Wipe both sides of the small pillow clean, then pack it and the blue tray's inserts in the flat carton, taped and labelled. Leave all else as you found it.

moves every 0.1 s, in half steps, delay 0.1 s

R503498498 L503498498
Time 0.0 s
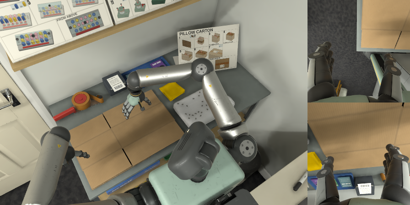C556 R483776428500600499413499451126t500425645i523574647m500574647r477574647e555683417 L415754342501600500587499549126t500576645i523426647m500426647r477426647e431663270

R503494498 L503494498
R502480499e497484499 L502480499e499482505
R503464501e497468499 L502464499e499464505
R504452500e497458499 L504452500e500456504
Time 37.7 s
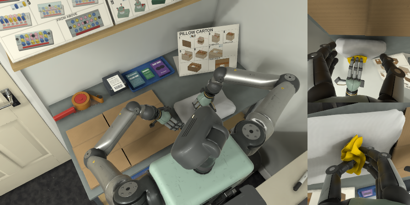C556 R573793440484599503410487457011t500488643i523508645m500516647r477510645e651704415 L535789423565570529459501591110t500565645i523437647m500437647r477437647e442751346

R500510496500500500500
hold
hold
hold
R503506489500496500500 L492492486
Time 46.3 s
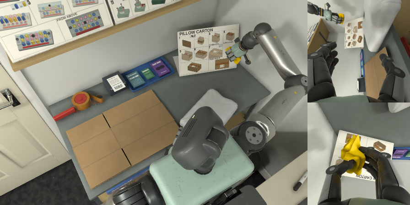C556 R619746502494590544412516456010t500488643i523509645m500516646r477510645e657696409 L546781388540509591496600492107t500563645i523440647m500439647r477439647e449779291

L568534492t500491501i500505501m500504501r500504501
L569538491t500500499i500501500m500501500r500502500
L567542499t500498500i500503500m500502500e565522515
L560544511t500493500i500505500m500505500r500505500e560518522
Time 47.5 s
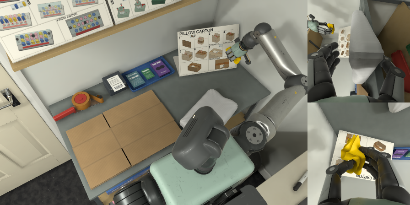C556 R619746502494590544412515456010t500488643i523509645m500516646r477510645e657697409 L578800404538509592497600492099t500559645i523442647m500442647r477442647e483789304

Lt500490500i500511500m500510500r500510500
Lt500492500i500511500m500510500r500510500
L499498498t500494500i500512500m500511500r500511500
Lt500495500i500512500m500511500r500511500
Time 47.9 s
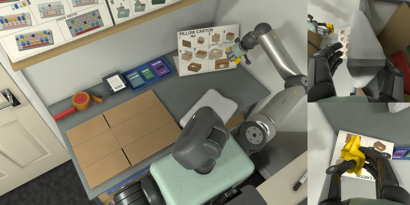C556 R619746502494590544412516456010t500488643i523509645m500516646r477510645e657697409 L580800406538509592497600491081t500550645i523453647m500451647r477451647e484789306

Lt500494500i500512500m500511500r500511500
Lt500492500i500512500m500511500r500511500
Lt500491500i500512500m500512500r500512500
Lt500490500i500512500m500512500r500512500
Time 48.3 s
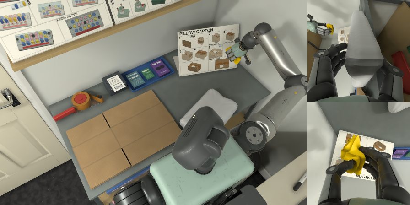C556 R619746502494590544412515456010t500488643i523509645m500516646r477510645e657697409 L580800406538509592497600491065t500547645i523465647m500464647r477463647e484788306

Lt500502499i500513499m500513499r500512499
Li500501499m500514499r500512499
Lm500514499r500512500
Lm500502499r500512500
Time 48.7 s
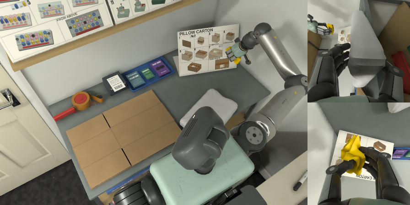C556 R619746502494590544412515456010t500488643i523509645m500516646r477510645e657697409 L580800406539509592497600491059t500549645i523472647m500473648r477477647e484788306

Lt500488500i500507499m500506498r500503499
Lt500476499i500513498m500511496r500507496
L501500497t500467495i500517496m500517494r500511494
Lt500470495i500515496m500516495
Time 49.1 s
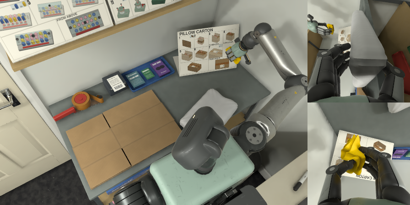C556 R619746502494590544412516456010t500488643i523509645m500516646r477510645e657697409 L580799406538509592497600492055t500548645i523473646m500476647r477481647e484788306

Lt500473495i500516496m500516496r500513496
Lt500475494i500516496m500516496r500513496
L498490497t500476494i500516496m500516496r500514496
L498480497t500476494i500515496r500514496
